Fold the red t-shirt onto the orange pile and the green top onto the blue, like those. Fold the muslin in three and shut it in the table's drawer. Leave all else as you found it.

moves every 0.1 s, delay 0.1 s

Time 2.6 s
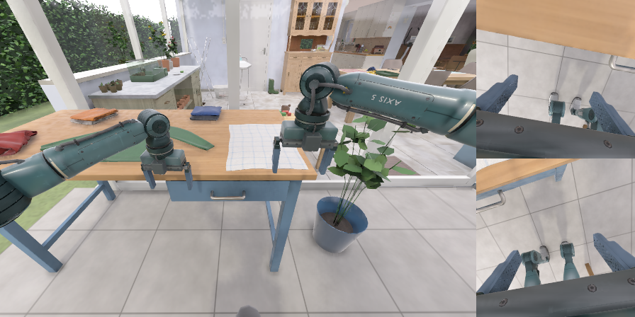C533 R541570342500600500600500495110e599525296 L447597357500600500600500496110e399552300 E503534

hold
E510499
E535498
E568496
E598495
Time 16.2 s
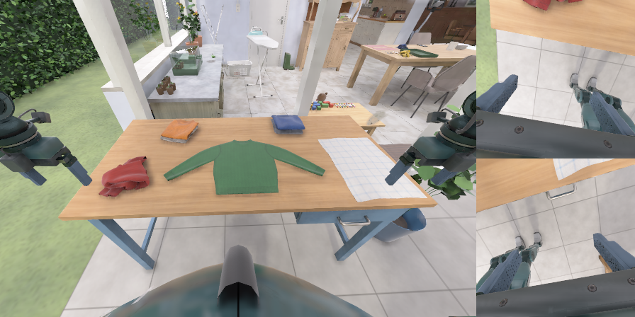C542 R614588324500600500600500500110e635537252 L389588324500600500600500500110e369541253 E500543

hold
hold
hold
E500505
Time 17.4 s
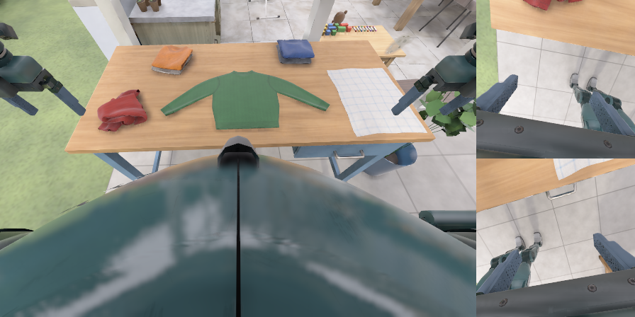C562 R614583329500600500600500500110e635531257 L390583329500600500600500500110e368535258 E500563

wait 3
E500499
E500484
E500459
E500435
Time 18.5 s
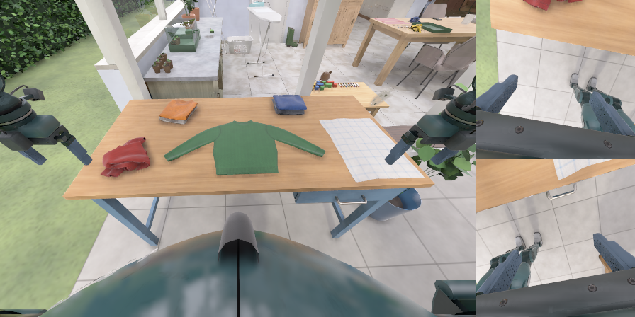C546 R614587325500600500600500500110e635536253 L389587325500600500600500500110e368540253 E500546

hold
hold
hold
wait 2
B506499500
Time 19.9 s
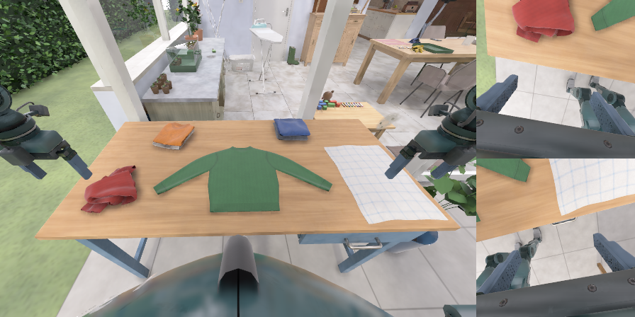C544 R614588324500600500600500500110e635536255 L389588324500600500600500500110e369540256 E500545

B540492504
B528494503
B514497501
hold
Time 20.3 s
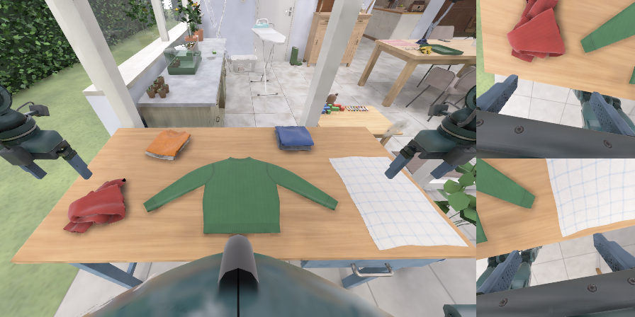C544 R614588324500600500600500500110e635536252 L389588324500600500600500500110e368540253 E500545

hold
hold
hold
hold
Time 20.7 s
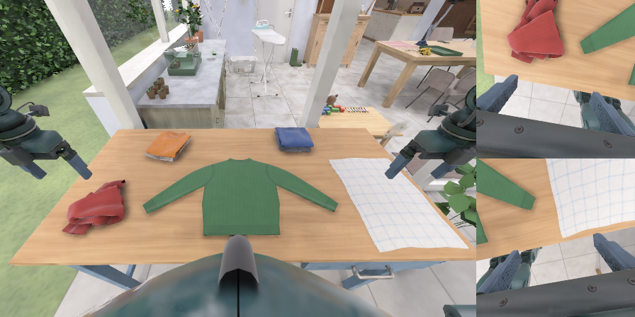C544 R614588324500600500600500500110e635536253 L389588324500600500600500500110e368540253 E500545

hold
hold
R500503500 L500503500
R500510500e500509500 L500509500e500509500
R500518500e500518500 L500518500e500518500
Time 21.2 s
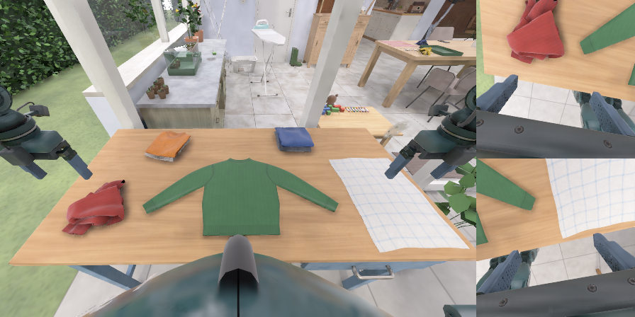C544 R614588324500600500600500500110e635537253 L389588324500600500600500500110e368541253 E500545

R500523500e500522500 L500524500e500522500
R500524500e500521500 L500525500e500521500
R500522500e500521500 L500522500e500521500
R500521500e500521500 L500521500e500521500
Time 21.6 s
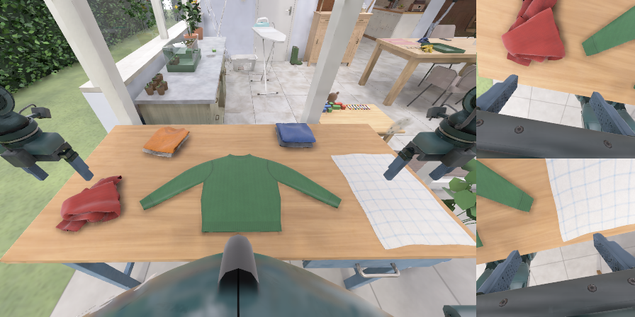C544 R614589324500600500600500500110e635538252 L389590324500600500600500500110e368542253 E500545

R500518500e500521500 L500518500e500521500
R500512500e500518500 L500512500e500518501
hold
hold
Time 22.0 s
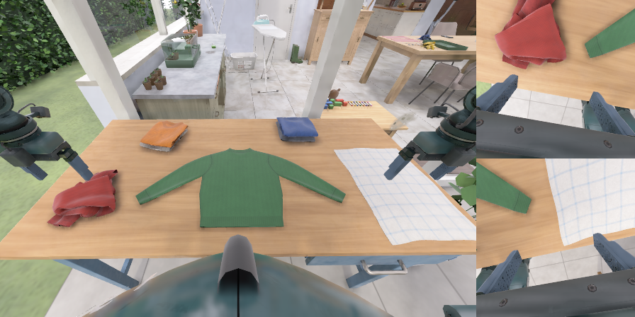C544 R614587324500600500600500500110e635536252 L389588324500600500600500500110e368540253 E500545

hold
hold
hold
R494509506500506500491 L508509506500494500491
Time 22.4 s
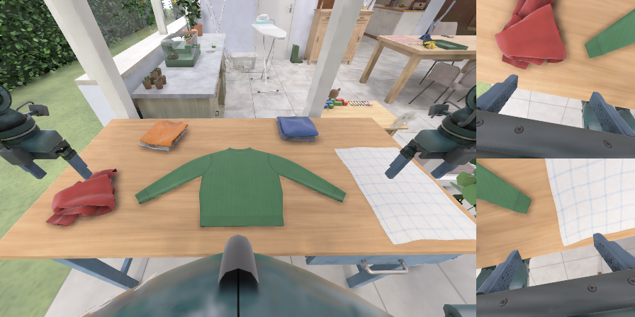C544 R614588324500600500600500500110e635536253 L389588324500600500600500500110e368540253 E500545

R488518512500513500482 L517517512500487500482
R485522516500516500500 L521521516500484500500
R485521516500516500482 L520521515500484500486
R485519514500515500500 L520520515500485500500
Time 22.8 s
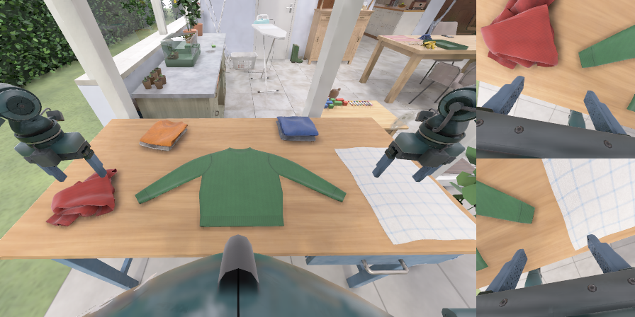C544 R608596330500600500598499479084e633537260 L397596330500600500598500521083e370544260 E500545

R485520514500515500490 L520520515500485500491
R485521515501515501500 L520521515500485500500
R486520515501515501490 L520520515500485499490
R486520514500515500500 L521520514501484499500
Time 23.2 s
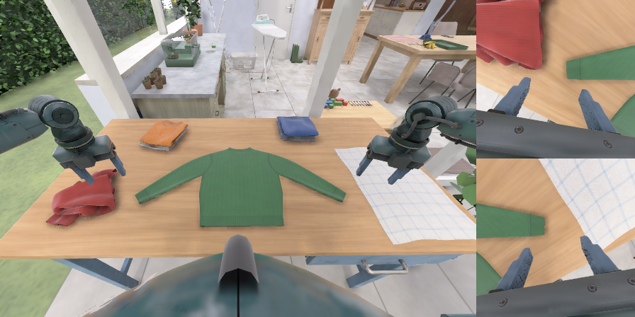C544 R602605336500600500590500457065e630539268 L406605337500600499590500543066e374548269 E500545

R485520515500515500491 L520520515501484500490
R485520515500515500500 L520520515500485500500
R486519513500515500500 L519519514500486500500
R492512508501509500500 L511512508500491500500
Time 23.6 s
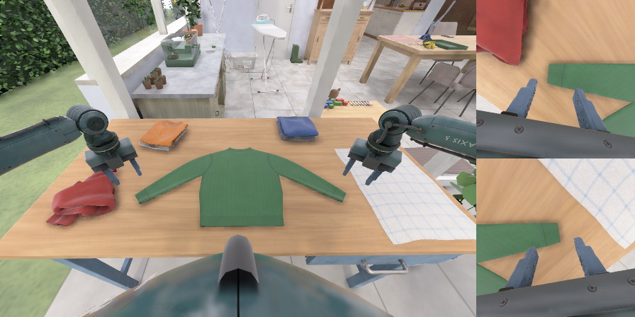C544 R596613343500600499578499438056e626542276 L414613343500600500578500562056e380553277 E500545

R497504503501503500500 L504504503
hold
hold
R499513498 L500513496500499500500
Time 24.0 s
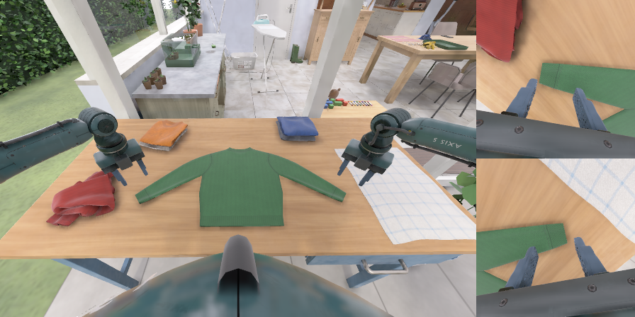C544 R595614343500600500576500435056e625543277 L416614344500600500576500565056e380554278 E500545

R496526497e497506504 L500526493500498500500
R494532496e496508505 L501532492500497500500
R495530497e496508505 L501530493500497500500
R497523498 L501523495
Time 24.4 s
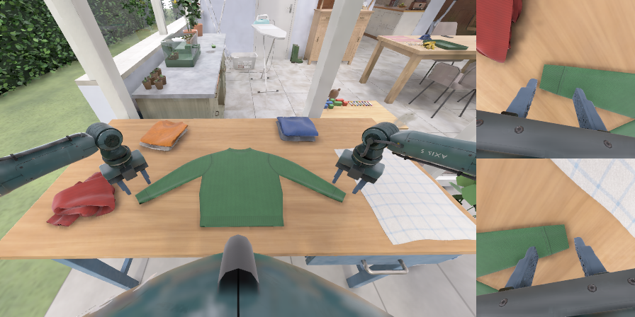C544 R593627342500600500576500435056e624546279 L416627341500600500574500567056e381558277 E500545

R499514500 L500514498
R500510500 L500510500
R500510500 L500509500
R500506500 L500506500
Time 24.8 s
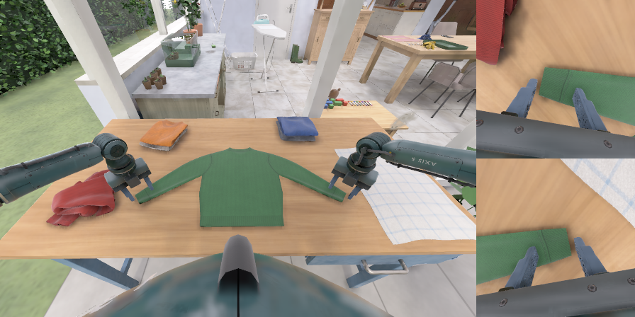C544 R593632342500600500576500435056e623548280 L416632340500600500574500568056e381560277 E500545

hold
hold
hold
R500502500 L500503500
R500505500 L500505500
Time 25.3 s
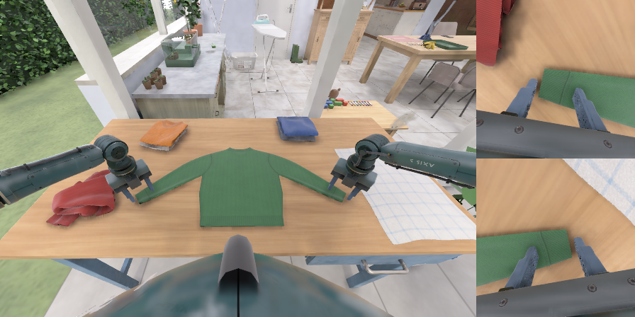C544 R593633342500600500576500435056e623548280 L416633340500600500574500568056e381560277 E500545

R500507500 L500506500
R500506500 L500506500
R500504500 L500504500
hold
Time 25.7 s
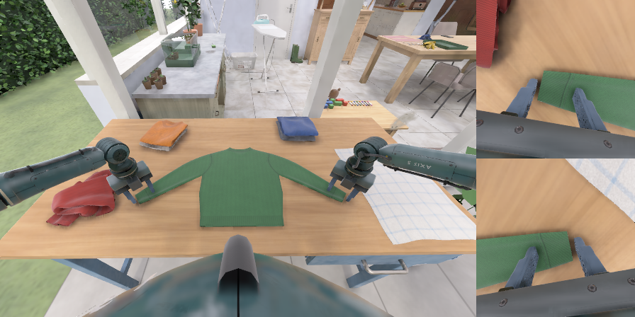C544 R593635342500600500576500435056e622549280 L416635340500600500574500568056e382561277 E500545

hold
R499502501500500500492 L501502501500500500492
R498503501500500500484 L502502502500500500484
R497503502 L502502502
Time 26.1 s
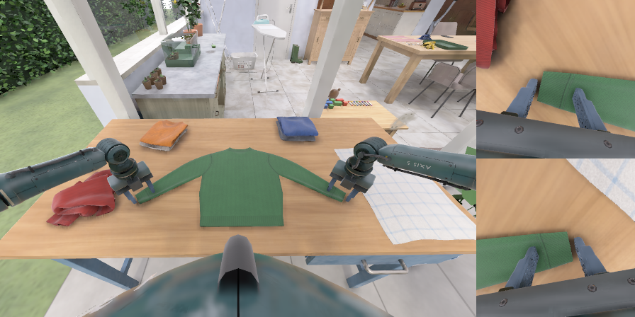C544 R593635342500600501576501436052e622549281 L416635341500600500574500567047e382561277 E500545

R498503502499501500490 L502502502500500500490e501498503
R499503501499501499491 L502502502
R498503501499500499490 L501502502499500501490
R498503501499500499492 L502502502
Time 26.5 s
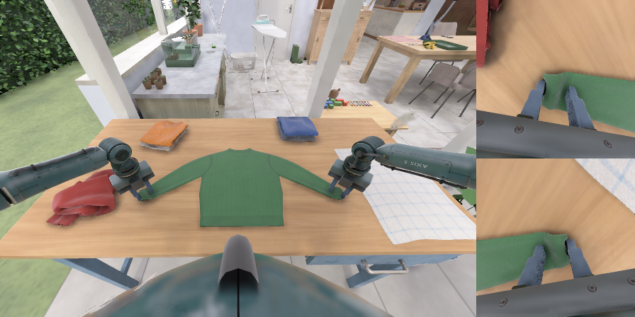C544 R591635343500600501576501435028e621550282 L417635342501600501574499567029e383561279 E500545

R498503501499500500490 L502502502500499500490
R498503501 L503502502500499500500
R499503501499500499491 L502502502499500500494
R498503502 L503502503
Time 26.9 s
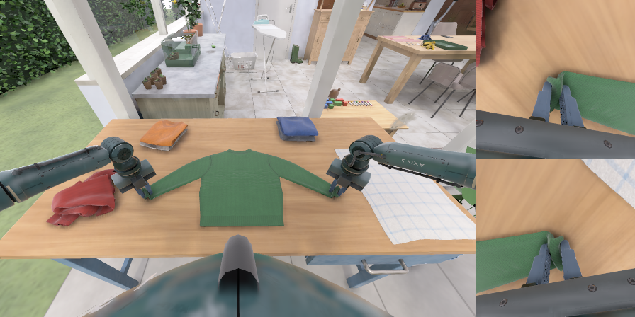C544 R590635344500600500576501435014e620550283 L418635343500600500573500568010e383561280 E500545

R498503501499500500495 L502502502500500501495
R498503502500500500500 L502502502
R498503502 L502502502
hold
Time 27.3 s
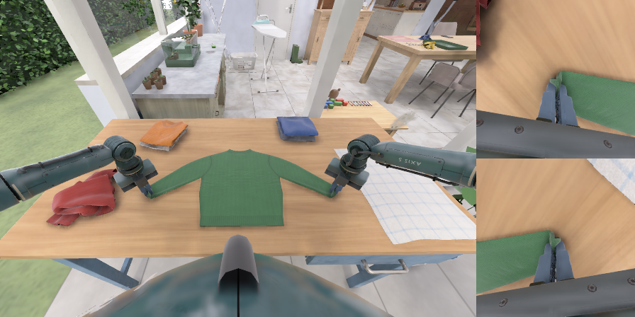C544 R589635345500600500576500435004e620550284 L419635344500600500574500568004e384561281 E500545

hold
R500503500499500500490
hold
hold
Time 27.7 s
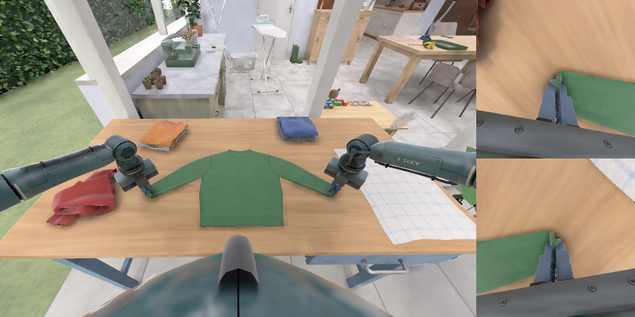C544 R589635345500600500576500435004e619550284 L419635344500600500574500568004e384561281 E500545

hold
R496490500500495498500
R491477499501490496500
R487470499501488496500
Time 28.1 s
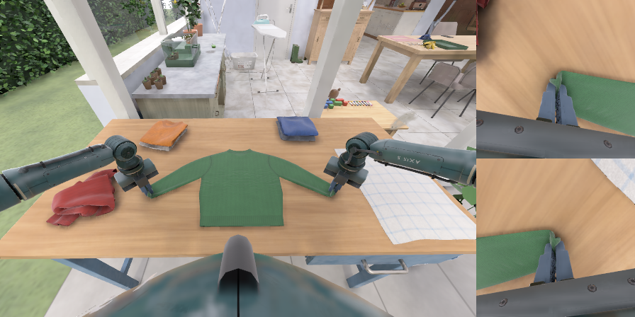C544 R587630345503600501581498441004e620548284 L419635344500600500574500568004e384561280 E500545

R484470498500488496500
R481471499500488496500
R479473498500487495500
R476475497500487495500
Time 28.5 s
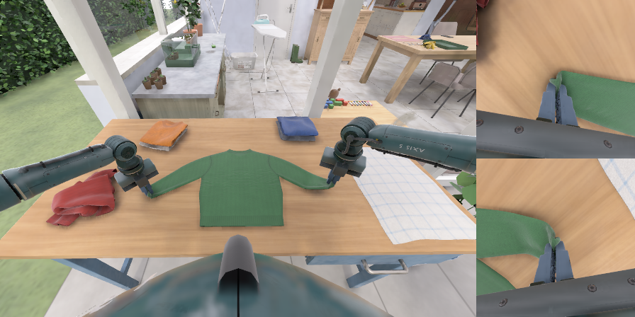C544 R580618344509600503590493457004e619543286 L419635344500600500574500568004e384561281 E500545

R473476497500488496500
R471478498500488496500
R469481497500488496500e487488515
R467483497501488496500
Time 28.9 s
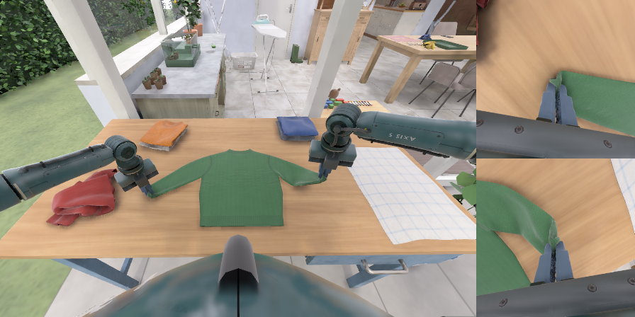C544 R567608343514599505596488474004e614539291 L419635344500600500574500568004e384561281 E500545

R466486497501488496500
R465489497500488496500
R463492496500488496500
R462495496500488496500
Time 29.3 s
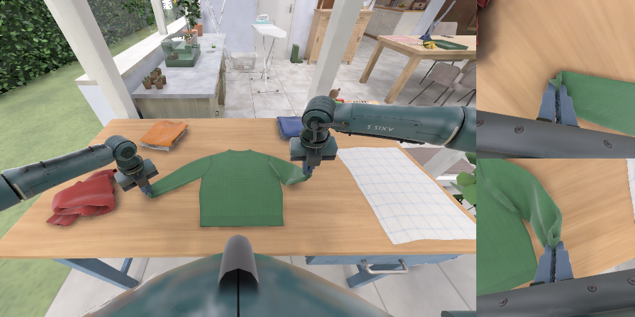C544 R552603341519598509598482491004e605536299 L419635344500600500574500568004e384561281 E500545

R463497496500488496500
R463501496500488496500
R463504496501488496500
R464507496501487496500
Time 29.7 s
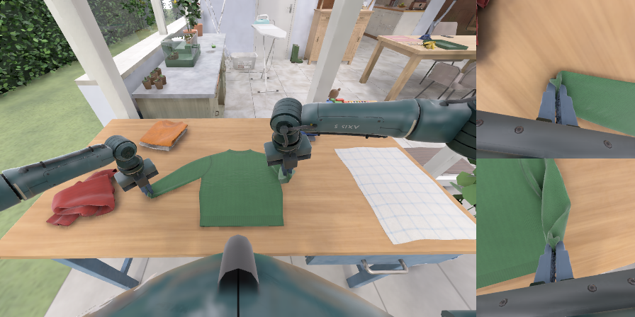C544 R536603340523596514597475509004e592536307 L419635344500600500574500568004e384561281 E500545

R465510497501487496500
R467514497500488496500
R469516497500488496500
R470518497501488496500
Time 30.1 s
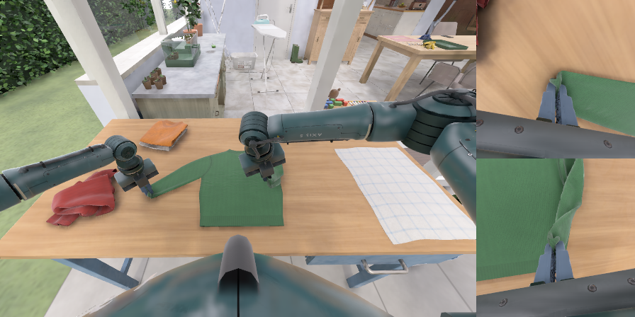C544 R522608338526595519592469526004e578539312 L419635344500600500574500568004e384561281 E500545

R472520497501488497500
R475522497500488497500
R478524498500487496500
R480526498501487496500
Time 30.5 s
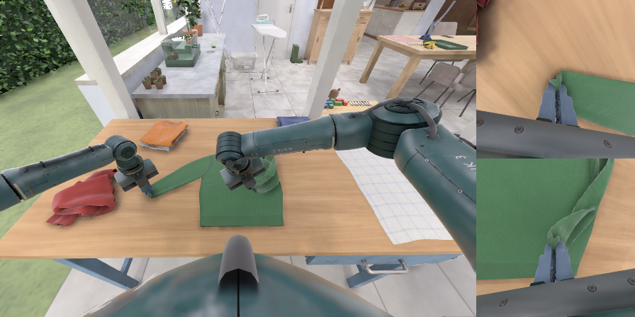C544 R510618337528593524583464542004e566543314 L419635344500600500574500568004e384561281 E500545

R483527499501488496500
R487529499501488496500
R490527499501489496500
R494517499500493498500
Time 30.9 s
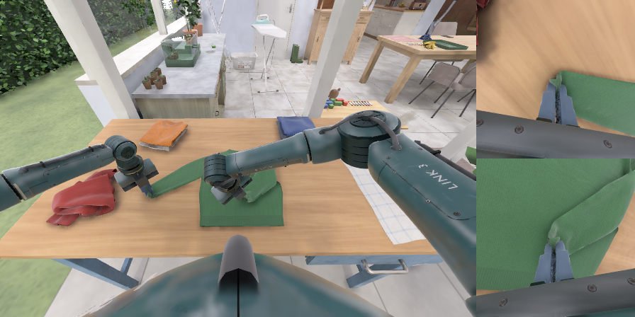C544 R504630336529591531572458555004e557549314 L419635344500600500574500568004e384561281 E500545

hold
hold
hold
R498498499500500500510
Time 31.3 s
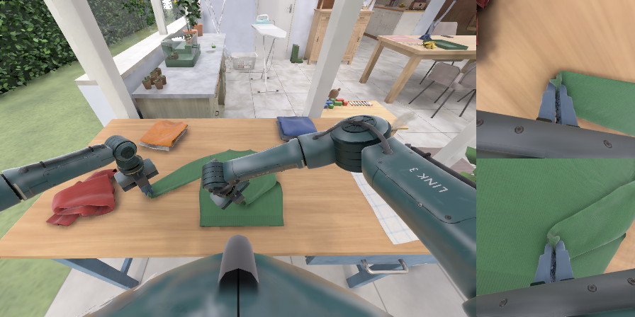C544 R504631336528591531571458557004e556550314 L419635344500600500574500568004e384561281 E500545

R497497497500500500524
R496496496
R496494495500500500525
R495492494
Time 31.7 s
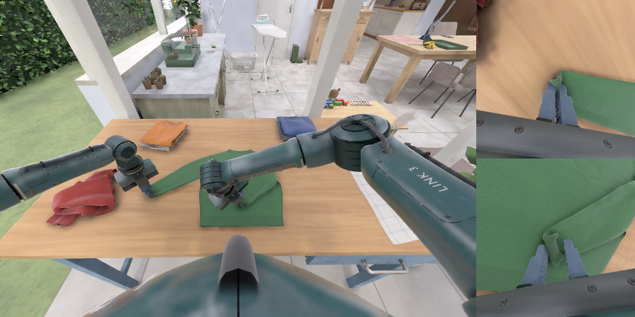C544 R502629335528591531571458557035e555549314 L419635344500600500574500568004e384561281 E500545

R494489494500500500511
R493481493
R493473493
R497473497499503502500
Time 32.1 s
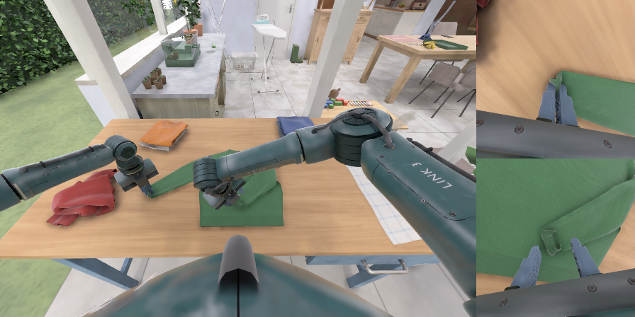C544 R500621332528591531571458557046e554545314 L419635344500600500574500568004e384561281 E500545

R502476502498505504500
R504478505497506506500
R507479505497507506500
R524486506497508505500
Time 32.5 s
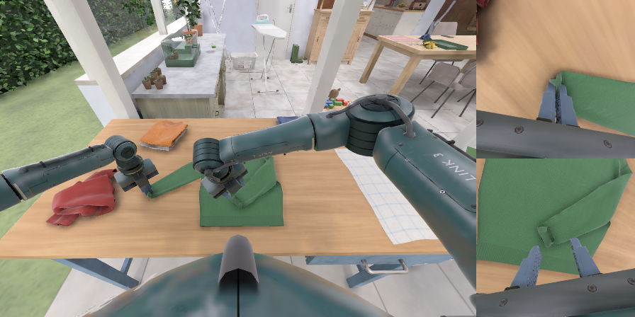C544 R501611333523594526579466552046e560540315 L419635344500600500574500568004e384561281 E500545

R541493508497509505500
R549497508497509505500
R550497507497509505500
R550496507497510505500
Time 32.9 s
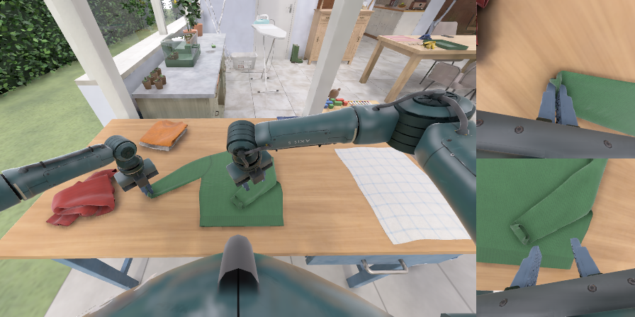C544 R521608336519596519587475542046e582538311 L419635344500600500574500568004e384561280 E500545

R550496507497510505500
R550497507497509504500
R549497508497509504500
R549496508496509505500
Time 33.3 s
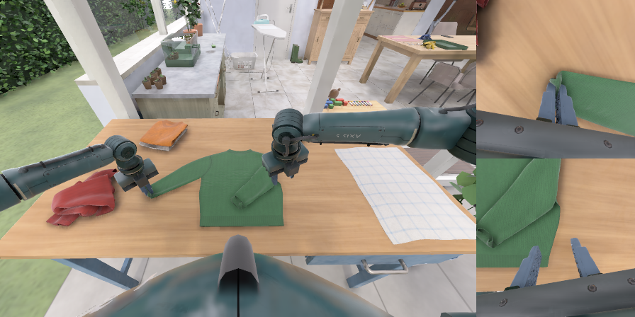C544 R542607339514598512594483530046e601538302 L419635344500600500574500568004e384561281 E500545

R549496508497510505500
R550496507497510504500
R550496507497509504500
R549496507497509505500
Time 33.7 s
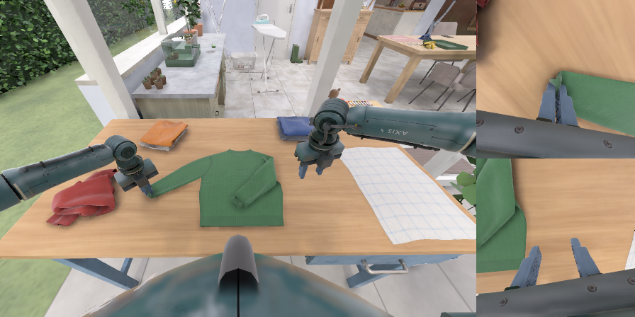C544 R564605342508600506598491516046e615538290 L419635344500600500574500568004e384561281 E500545

R549496508497509505500
R549496508497509504500
R546496507497509504500
R528498504498506503500
